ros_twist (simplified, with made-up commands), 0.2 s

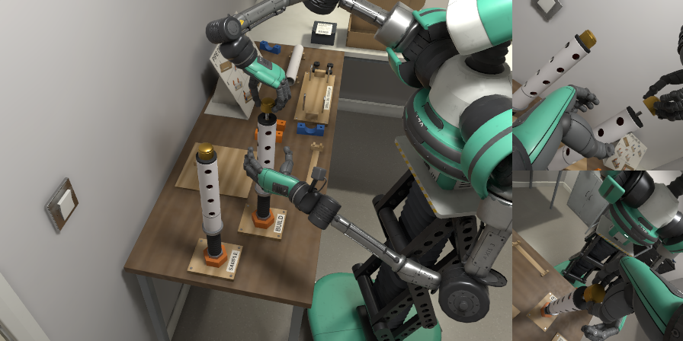R 424 -152 480, 1 -1 -100, -99 14 -1, 28, tips 14 24 124, 21 67 126, 4 67 126, -12 61 122, -28 63 109. L 430 -86 374, -5 -100 1, -100 5 1, 76, tips 15 -1 124, 21 -92 125, 4 -92 125, -12 -93 122, -27 -94 107. Base. Camera 588 718 1114, -11 -70 -70, -99 14 1

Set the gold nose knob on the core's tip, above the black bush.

right_twist: {linear: {x: -0.001, y: 0.005, z: -0.007}, angular: {x: 0.00, y: 0.00, z: 0.00}}
right_gripper: {position: 0.013}
right_thumb: {thumb_x: 0.000, thumb_y: 0.000, thumb_z: 0.000}
right_index: {index_x: 0.000, index_y: 0.000, index_z: 0.000}
right_middle: {middle_x: 0.000, middle_y: 0.000, middle_z: 0.000}
right_ring: {ring_x: 0.000, ring_y: 0.000, ring_z: 0.000}
right_little: {little_x: 0.000, little_y: 0.000, little_z: 0.000}
left_twist: {linear: {x: -0.002, y: -0.003, z: 0.003}, angular: {x: 0.00, y: 0.00, z: 0.00}}
left_gripper: {position: 0.076}
left_thumb: {thumb_x: 0.000, thumb_y: 0.000, thumb_z: 0.000}
left_index: {index_x: 0.000, index_y: 0.000, index_z: 0.000}
left_middle: {middle_x: 0.000, middle_y: 0.000, middle_z: 0.000}
left_ring: {ring_x: 0.000, ring_y: 0.000, ring_z: 0.000}
left_little: {little_x: 0.000, little_y: 0.000, little_z: 0.000}
cmd_vel: {linear: {x: 0.000, y: 0.000}, angular: {z: 0.00}}
